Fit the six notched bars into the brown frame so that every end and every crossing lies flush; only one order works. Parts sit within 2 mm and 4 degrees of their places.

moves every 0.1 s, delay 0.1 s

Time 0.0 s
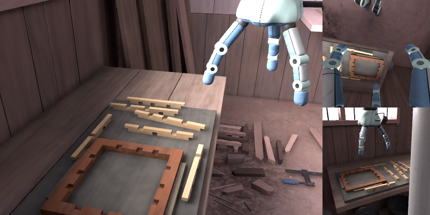C527 R545548368500600500447500415142t500418647i571541647m429541647e627455377

hold
B504498500
B513494500
B525488500
B537483500
B547478500
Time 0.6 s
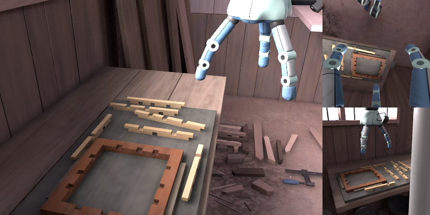C527 R541548374499600500446500416142t500418647i571541647m429541647e624455381

B553476500
B555475500
B554475500
B550476500
B542480500
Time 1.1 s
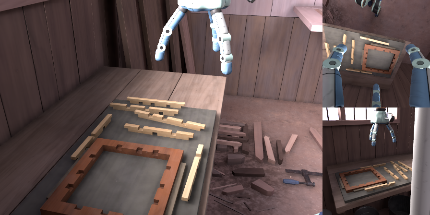C527 R522548402500600500446500416142t500418647i571541647m429541647e606455408

B533484501
B523490501
B510496500
hold
hold
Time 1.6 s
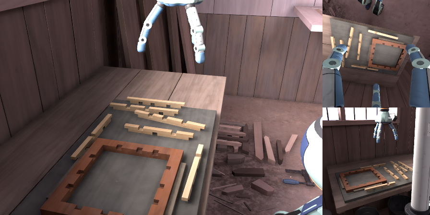C527 R514548414500600500447500415142t500418647i571541647m429541647e597455423

hold
hold
hold
hold
hold
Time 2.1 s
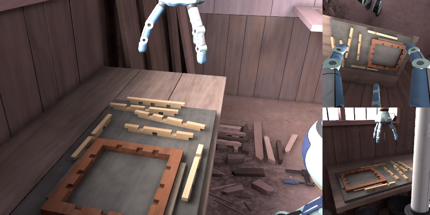C527 R515548413500600500447500415142t500418647i571541647m429541647e597455422

hold
hold
R500501501500501500500t500509500i492495500m508495500
R500503503500504500500t500512500i490494500m510494500
R500508509500510500500t500511500i490495500m510495500
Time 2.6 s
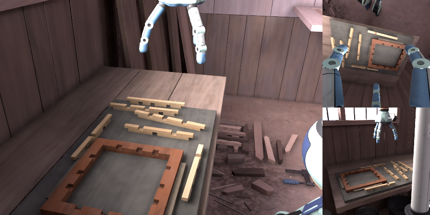C527 R515549414500600500444500417132t500426647i564537647m436537647e597455422

R499514515500517500500t500508499i491495499m509495499
R499522520500523500500t500506500i491495500m509495500
R499527524500527500500t500505500i491494500m509494500
R499530526500530500500t500506500i490494500m510494500
R499532526500531500500t500507500i490494500m510494500
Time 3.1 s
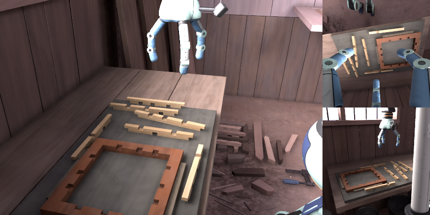C527 R514561425500600499413500450105t500436647i551529647m449529647e592457425

R500533526501530500500t500508500i490495500m510495500
R499532526501530500500t500508500i490494500m510494500
R499532525500530500500t500508500i490494500m510494500
R499533526500530500500t500508500i490494500m510494500
R499533527501531500500t500509500i489494500m511494500
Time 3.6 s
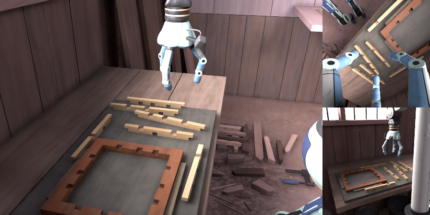C527 R514578438500600499400500500077t500447647i538522647m462522647e584461428

R499532526501530500500t500511500i489494500m511494500
R500533526500530500500t500512500i489494500m511494500
R499532526500530501500t500512500i495497500m505497500
R499531525501529500500t500512500i495497500m505497500
R499530523501527500500t500513500
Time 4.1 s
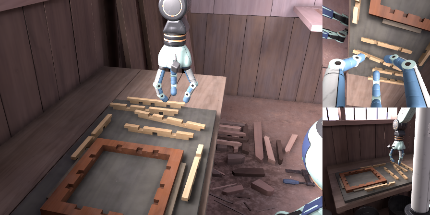C527 R514596453500600499417501555047t500464647i525514647m475514647e573469436

R499529519501523500500t500503499i493496498m507496498
R500525515501517500500t500511496i483490493m517490493
R500521510500512500500t500505499i495497498m505497498
R500516506500507501500t500512497i490494496m510494496
R500511503t500498502i509505503m491505503
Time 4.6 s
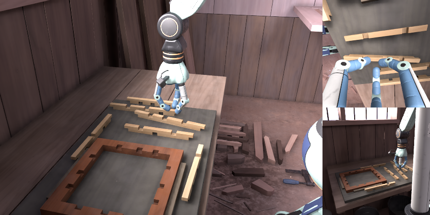C527 R513610462501600499441501581019t500477645i513508643m487508643e565478443

R500507500500501500500i509505503m491505503
R500503499
R500502500
hold
R500500500
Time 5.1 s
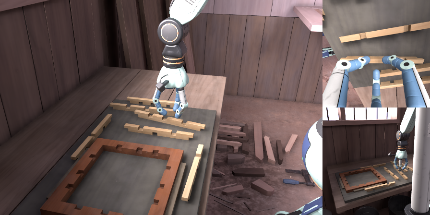C527 R513613462500600500442500582034t500475646i522512646m478512646e563480444

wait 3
R500502500
R501505500
R501510500
R501513500501500500500
R500513500
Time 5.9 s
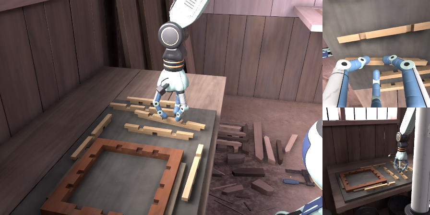C527 R514616462500600500442500582035t500475646i522513646m478513646e562481444

R500511500t500505500i496498500m504498500
R500507500
hold
R500501500t500505500i496498500m504498500
Rt500505500i496498500m504498500
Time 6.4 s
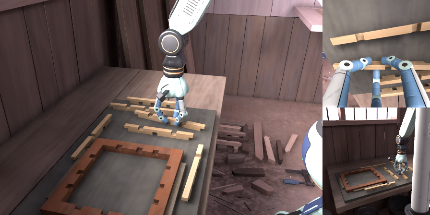C527 R514620462500600500442500582026t500479646i518511646m482511646e559484445

Ri496498500m504498500
Rt500505500i496498500m501499500
Rt500501500i496498500m499500500
Rt500499500i496497500
Ri495497500
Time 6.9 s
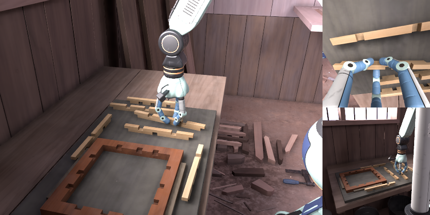C527 R514620462500600500442500582019t500484647i514508647m482510647e559484445

Rt500499500i495497500
Ri495498500
Rt500502500i497499499m503499499
Rt500504499i495498497m506497498
hold
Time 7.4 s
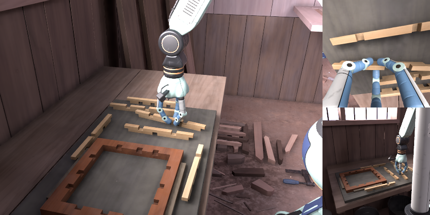C527 R514620462500600500442500581017t500484647i510505647m481510647e559484445

hold
hold
R500498500t500501499
R500494500
R500488500
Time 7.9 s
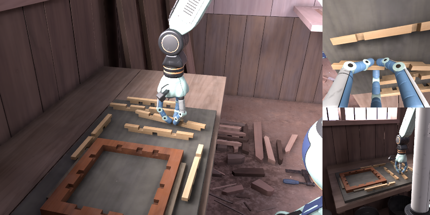C527 R514619462500600500442500582014t500486646i509503646m482510647e560484445

R500482500
R500480498500499500500
R498481496500496500500
R495487488499490500500
R490492478499483501500
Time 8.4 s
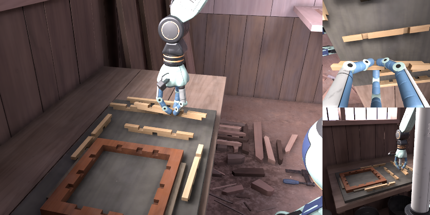C527 R513610461500600500438500579014t500486646i509503646m482510647e564479443

R486497467500474501500
R483499459500468501500
R481500454500465501500
R480500452500463501500
R480500454500463501500
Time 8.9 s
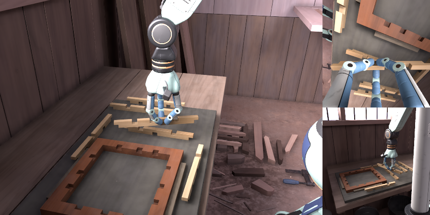C527 R504609439498600500406498533014t500486646i509503646m482510647e561478434

R480500454499463501500
R480500452499463502500
R480500452500463502500
R482500456501465502500
R483501459500468502500
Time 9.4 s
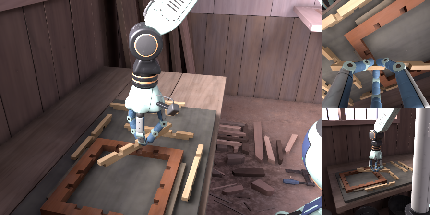C527 R493609413497600499407496464014t500486646i509503646m482510647e556482421

R485503465500473501500
R488506473500479501500
R493507482500486501500
R496507490500492501500
R498505495
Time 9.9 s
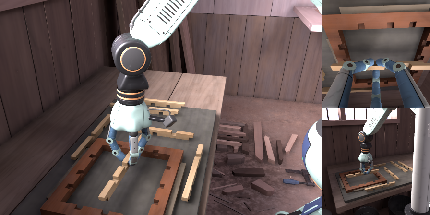C527 R487611398495600498429495429014t500486646i509503646m482510647e551488413

R499502499499499500500
hold
hold
R500500500
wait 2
R500500500501500501500
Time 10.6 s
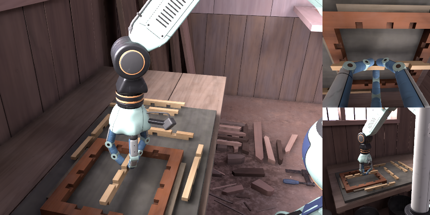C527 R486612397495600497431495428014t500486646i509503646m482510647e551489412

R500500499
R500501498501499502500
R500503498501499503500
R500506499
R500509500
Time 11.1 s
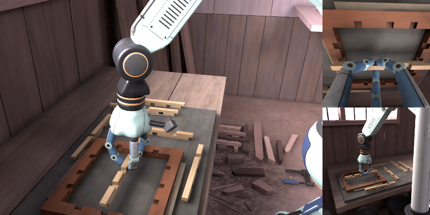C527 R486613397492600499432494427014t500486646i509503646m482510647e551489411

R500510500
R500509500
R500506500
R499503500
R499502501
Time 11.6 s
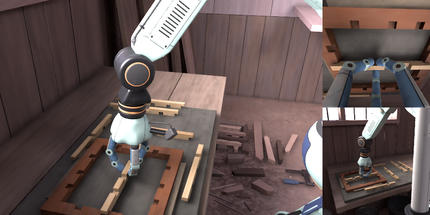C527 R486618397492600499432494427014t500486646i509503646m482510647e549491411

hold
R500501500
R500501499
R501501499
R502501500
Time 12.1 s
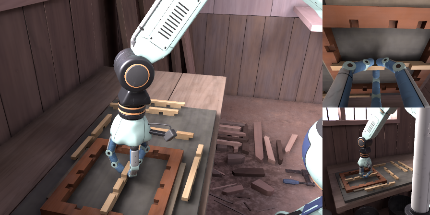C527 R486618397492600499432494427013t500486646i509503646m482510647e549491411

R501502500
R499502500
R499502500
R500502500
hold
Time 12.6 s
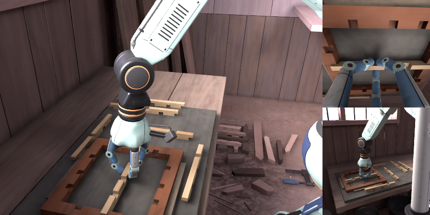C527 R486619397492600499432494427013t500486646i509503646m482510647e548492411

hold
hold
R500502500
R500503500499500500500i497501499
R500502500t500499500i500502499m504498498
R499501500t500496501i505505501m501500499
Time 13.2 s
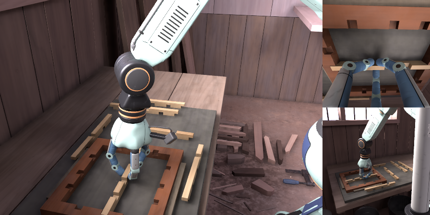C527 R486620397492600498432493427013t500486646i509503646m482510647e548493411

R499500500t500493501i509507501m499501500
R500498500i509507501m499501500
R500494500i507505501
R500489501t500495500i506504500m496502500
R501484502500498500500
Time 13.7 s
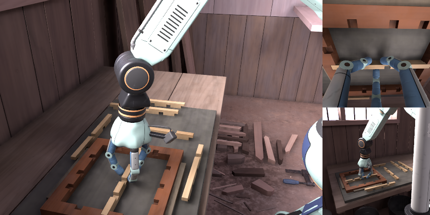C527 R486619397492600498432493427026t500479647i518510647m482510647e548492411

R503480505501495500500t500496500m497502500
R506482514501488500500
R510486525502479499500
R515492535502470498500
R519497543503463498500
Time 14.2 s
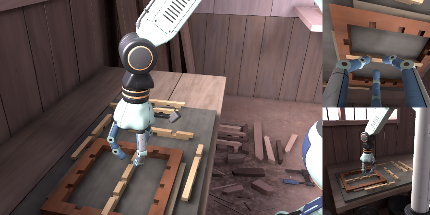C527 R489610405493600498452495412035t500474647i522513646m478513647e554484417

R521500546503460498500
R521500547502459498500
R520500548502458498500
R520501546502459498500
R519504541502463498500
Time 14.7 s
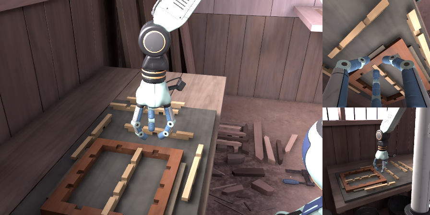C527 R500610428497600499519499402035t500474647i522513646m478513647e558480428

R516506537502467498500
R512506528501475499500
R509506519500482499500
R505505511501490499500
R502503505501496500500
